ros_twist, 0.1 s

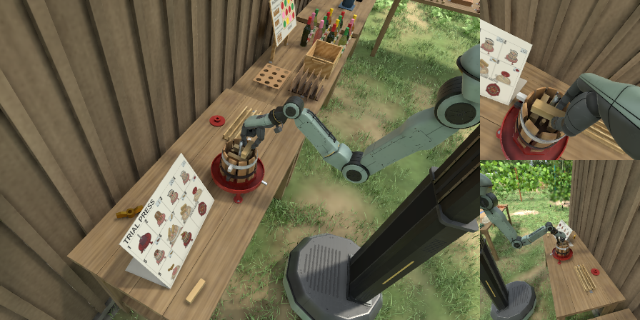R 658 -78 248, 7 17 -98, 98 -19 4, 7, tips 19 37 148, 21 72 150, 8 53 76, -13 52 68. Base. Camera 532 804 1158, 12 -65 -75, -96 -27 8

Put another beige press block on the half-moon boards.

twist: {linear: {x: 0.006, y: 0.000, z: -0.049}, angular: {x: 0.11, y: 0.04, z: -0.09}}
gripper: {position: 0.000}
thumb: {thumb_x: 0.000, thumb_y: 0.000, thumb_z: 0.000}
index: {index_x: 0.000, index_y: 0.000, index_z: 0.000}
middle: {middle_x: 0.000, middle_y: 0.000, middle_z: 0.000}
ring: {ring_x: 0.000, ring_y: 0.000, ring_z: 0.000}
cmd_vel: {linear: {x: 0.000, y: 0.000}, angular: {z: 0.00}}
